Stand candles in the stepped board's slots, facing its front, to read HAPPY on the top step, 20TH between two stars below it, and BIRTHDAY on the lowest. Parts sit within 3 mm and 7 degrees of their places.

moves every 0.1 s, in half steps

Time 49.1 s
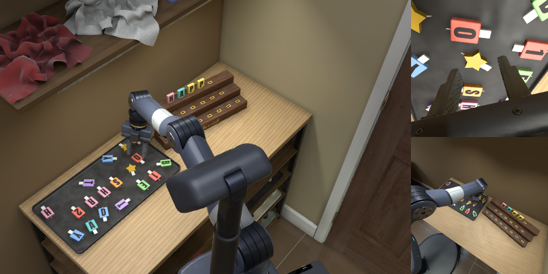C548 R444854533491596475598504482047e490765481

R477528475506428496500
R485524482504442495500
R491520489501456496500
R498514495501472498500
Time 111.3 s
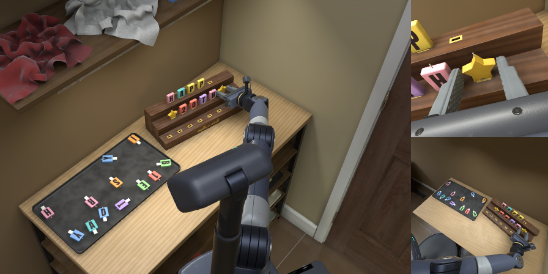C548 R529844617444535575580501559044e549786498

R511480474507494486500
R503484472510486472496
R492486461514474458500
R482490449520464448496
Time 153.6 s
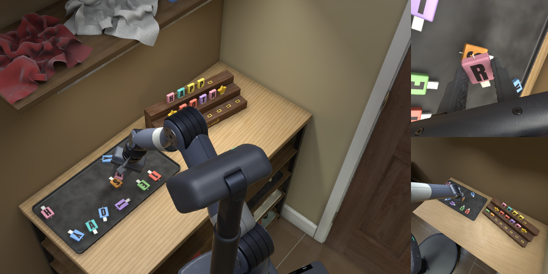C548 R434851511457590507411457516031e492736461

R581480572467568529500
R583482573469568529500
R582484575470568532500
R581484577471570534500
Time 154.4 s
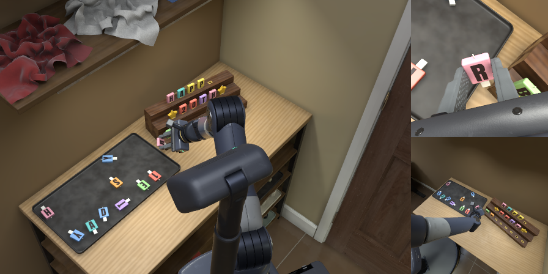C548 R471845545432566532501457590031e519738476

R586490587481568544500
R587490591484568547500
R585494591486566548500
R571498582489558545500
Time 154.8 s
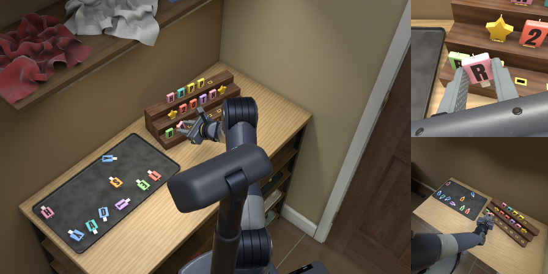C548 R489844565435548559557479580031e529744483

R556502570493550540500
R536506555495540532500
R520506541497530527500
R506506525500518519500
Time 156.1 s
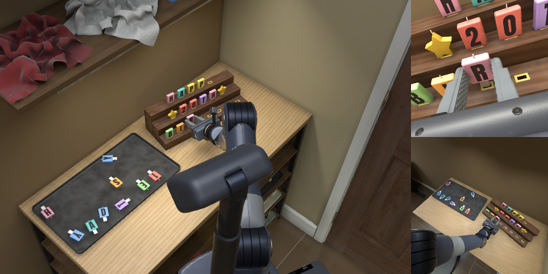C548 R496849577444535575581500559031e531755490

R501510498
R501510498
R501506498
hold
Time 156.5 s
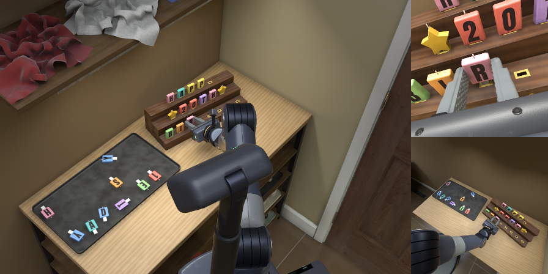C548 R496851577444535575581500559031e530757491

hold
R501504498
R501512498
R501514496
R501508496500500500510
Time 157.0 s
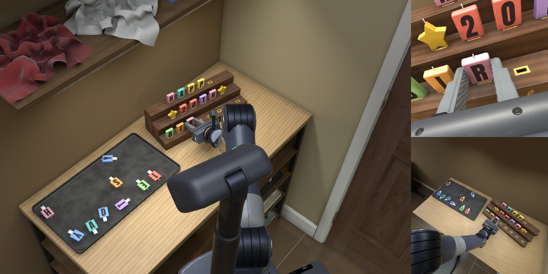C548 R496853577444535575581500559031e530759491

R501504498500500500506
R501498496
R508488488
R514480479500498500500
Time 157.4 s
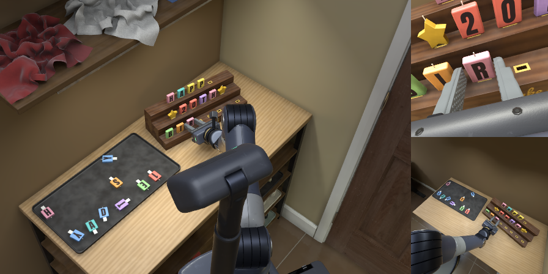C548 R496853576444535575581500559037e531758491

R510480470496490499500
R499482460491482497500
R480482440486472493500
R465484422482462490500
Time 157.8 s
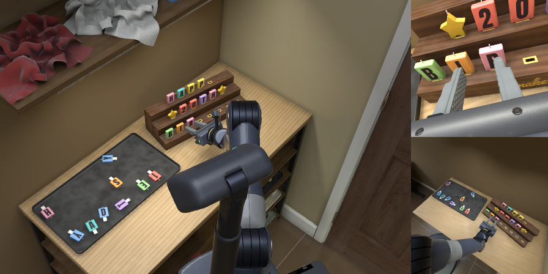C548 R495849567436541565572502569037e533751488

R451490409479454486500
R441494401479450482500
R435498399481450476500
R431500400483448471500
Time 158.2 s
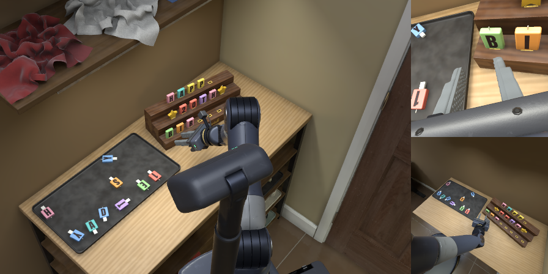C548 R483848547425557534545506589037e530743482

R432502402486448468500
R433504405489448464500
R434504409494450462500
R436506415497452461500
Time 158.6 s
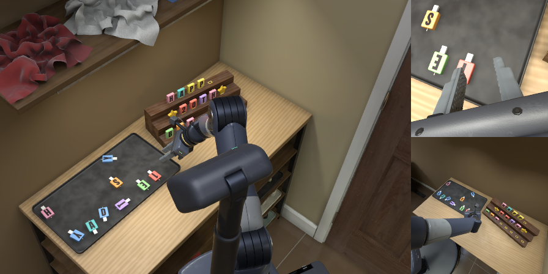C548 R468849527436577501511507599037e518737476

R440508418501452460500
R442508423505454461500
R445508428509456463500
R446510430513458462500
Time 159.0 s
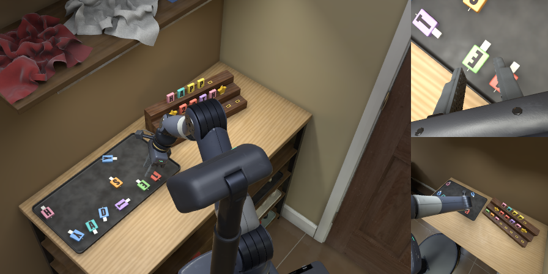C548 R455851511464592486478506597037e503735468

R449510434517460464500
R453512435519462464500
R455514440520462467500
R456516443524462468500
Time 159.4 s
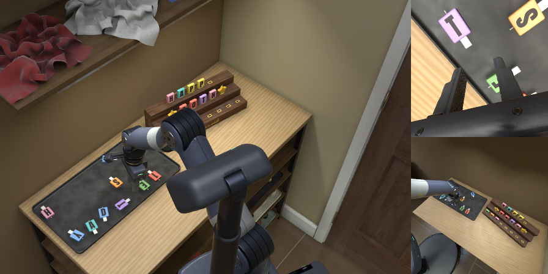C548 R444854497494600493451503587037e489735458

R462518451525466471500
R469518460523472476500
R478520471519476481500
R487518483516482484500
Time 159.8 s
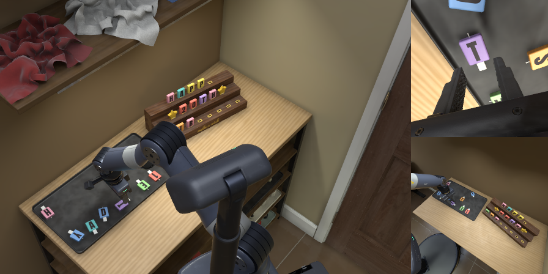C548 R437858488513599510433501574037e477739449

R495514490512490489500
R499508496508494494500
hold
R503500499
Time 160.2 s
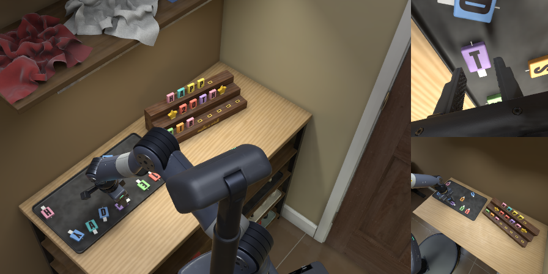C548 R435860487517597517429500570037e474741446

hold
hold
R503512497500502500500
R503526497498504499500
R503530497
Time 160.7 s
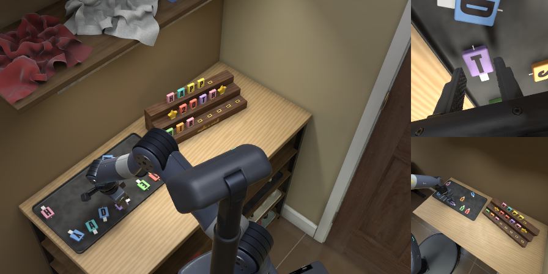C548 R436863487518597517430501572037e472743447

R503522499
R503512499
R502504501502500501496
hold
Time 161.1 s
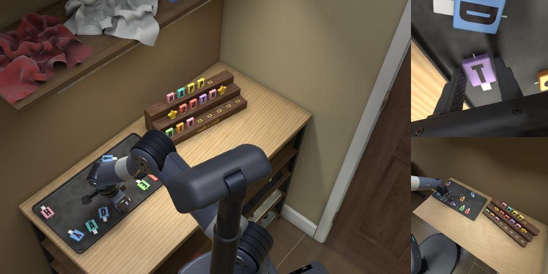C548 R436867487518597517430501572036e471745448

R503498499500500500496
R503498499500500500496
hold
R502498501499500502496
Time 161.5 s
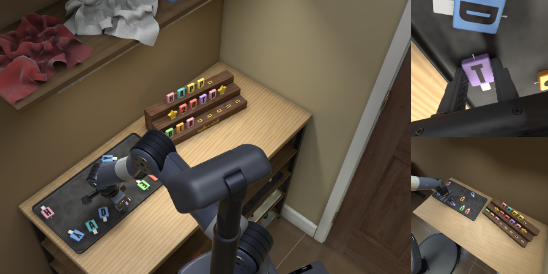C548 R436867487518597517430500572031e471745448

hold
R503498499
R503496499
R503486499
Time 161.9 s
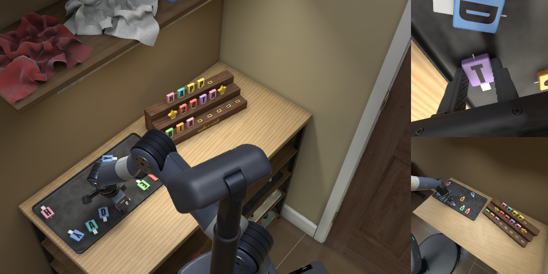C548 R436866487517597517430500572031e471745448

R502474501500502500500
R505470504494508504500
R511472510485514512500
R523472525481522519500
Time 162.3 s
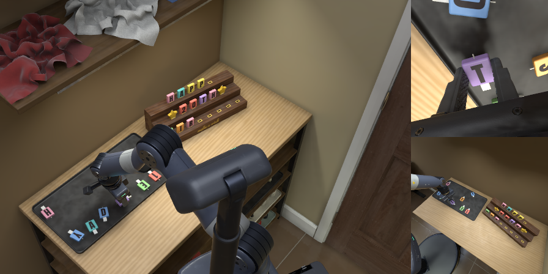C548 R437861488513599509436501577031e475741449

R534472535478528522500
R541472546476532526500
R547474554478534528500
R549478559479536531500
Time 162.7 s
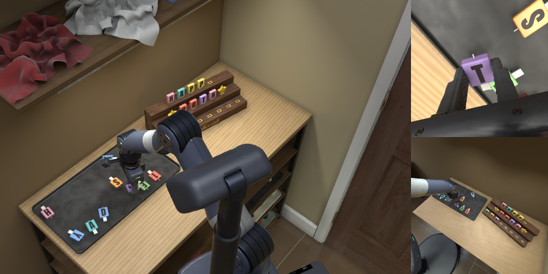C548 R446855499493599491456505590031e488737458

R552480563481538531500
R556480566484538533500
R556480566486538533500
R557482568490538535500
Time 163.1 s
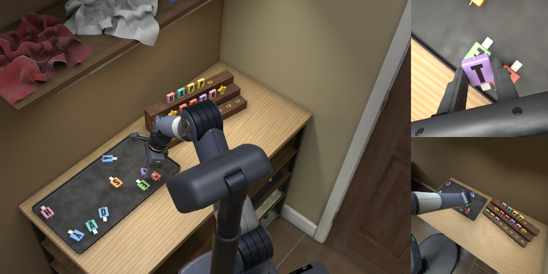C548 R458851514465593486483508598031e503736468

R559484573494540536500
R562484577496540537500
R564484577498540537500
R565484582504542537500
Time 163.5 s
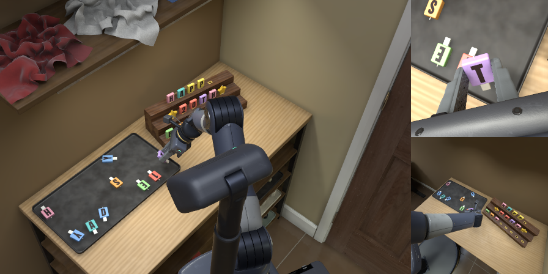C548 R471848531439579499511509599031e518737476

R565486586507542536500
R567486589511542536500
R566488591514544534500
R569488594517546531500
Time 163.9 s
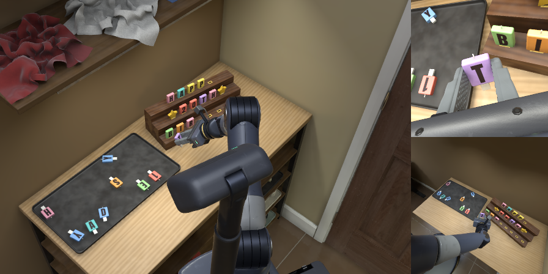C548 R486845550425560528540508591031e531742482

R567490595520544528500
R566492597524544527500
R563494598526544524500
R552498588523540519500
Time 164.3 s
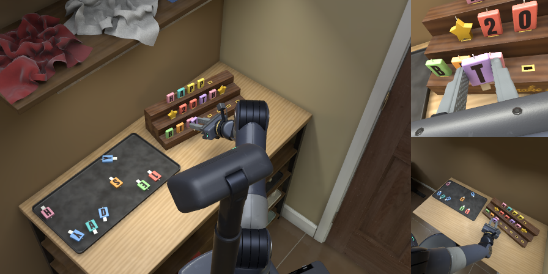C548 R501844572430539560566503575031e539751487

R541502578522536516500
R525506562518528510500
R510508544514520507500
R498506523509512505500
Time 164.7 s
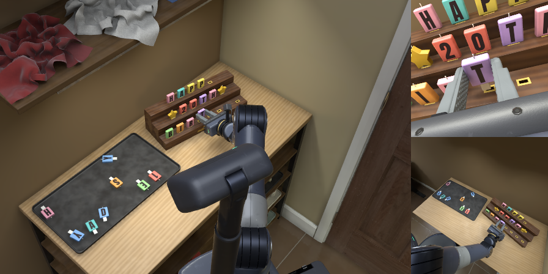C548 R506846584441526576579501561031e539760492

R494504511503508503500
R497500503502504501500
hold
hold
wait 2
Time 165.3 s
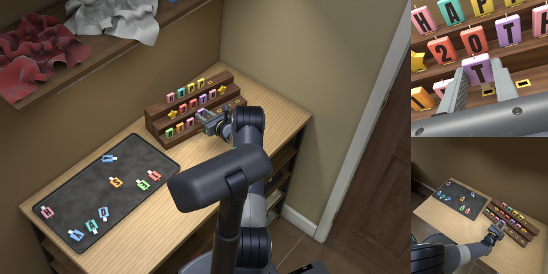C548 R506847585443525578581501559031e538762493

hold
R497496497
hold
hold
hold
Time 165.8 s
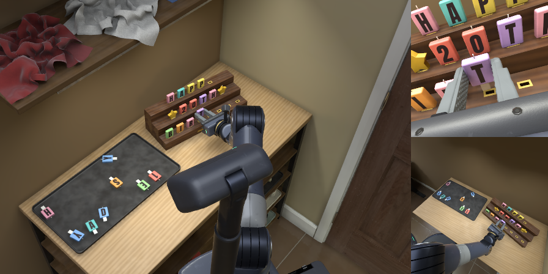C548 R505847585443525578581501559031e537761492

R502504501
R503510503
R502512501
R501508498
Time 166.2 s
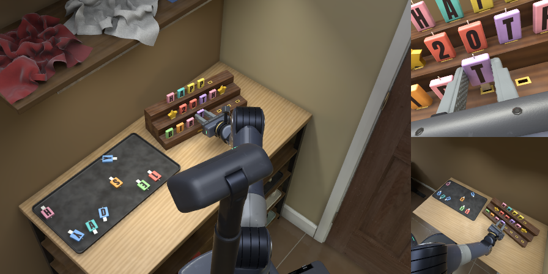C548 R505849585442525578581501559031e538763493

R501508498
R501510498
R501506498
hold
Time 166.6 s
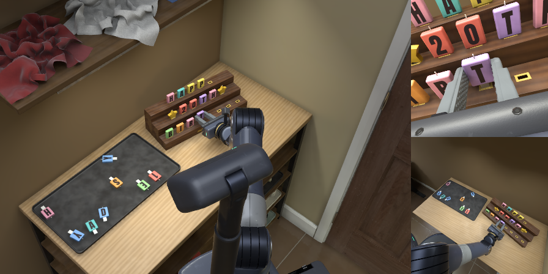C548 R505851585442525578581501559031e538765494

hold
R501506498
R501512498
R501512498
R501508498500500500510
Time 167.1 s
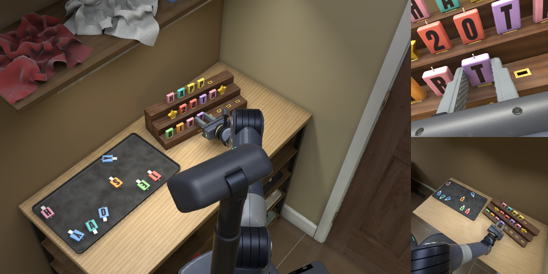C548 R505853585442525578581501559031e538767494

R501502498500500500505
R501500498
hold
R501496496
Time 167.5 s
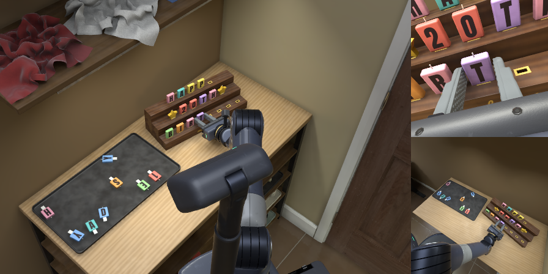C548 R505854585442525578581501559036e538767495

R508488488
R514480479
R510478472497500501500
R502476463494498500526
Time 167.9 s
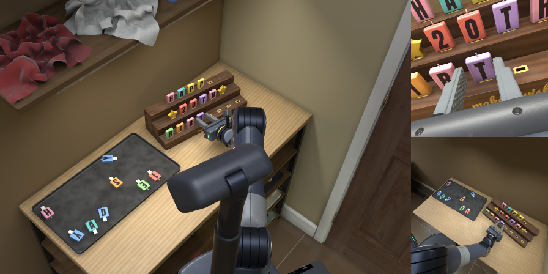C548 R507851581442525578581501559036e539763493

R478476446490494499500
R453476429489488501500
R426480415487476502500
R407484408484464503500
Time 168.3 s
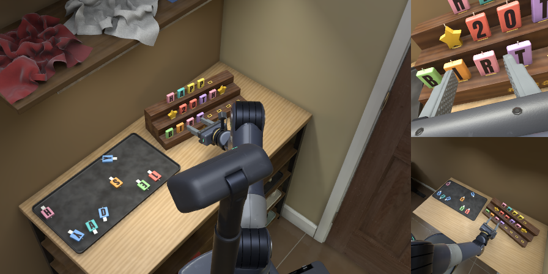C548 R498846567435531569574507566062e535752488

R399490408482456502500
R394494408483452500500
R395496413486450497500
R392498416487448495500
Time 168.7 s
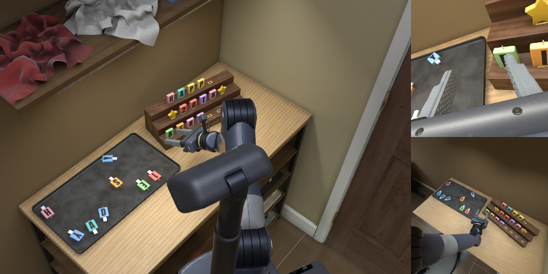C548 R475844548417538540549516586062e528748485

R393500418487446494500
R396502422491446490500
R398504422494448485500
R397504424495448483500
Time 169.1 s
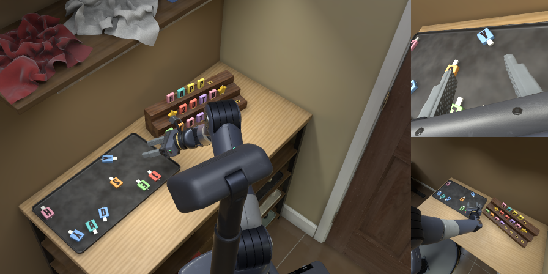C548 R452845532411546503514520597062e516748483

R402504428498448480500
R403506431503450480500
R407506434507454479500
R410506437510458478500
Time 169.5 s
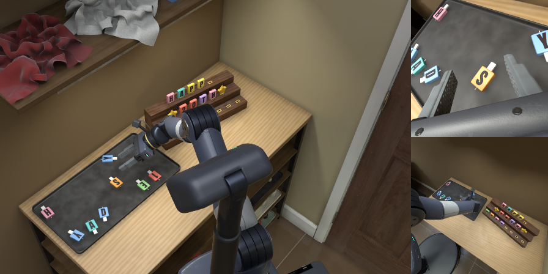C548 R430846517424559472480520596062e500752480

R413506438512460477500
R413508440514462477500
R415510441516466478500
R414510443518468479500
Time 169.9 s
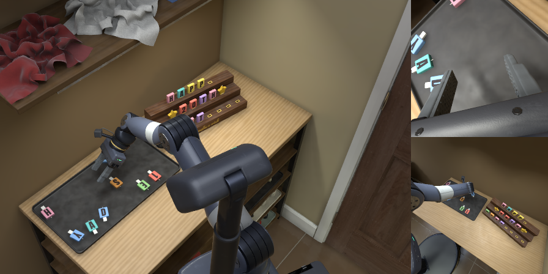C548 R410849504446574460456516589062e485757473

R416510443521472482500
R418512444523474483500
R418514444524478485500
R417518446525480488500
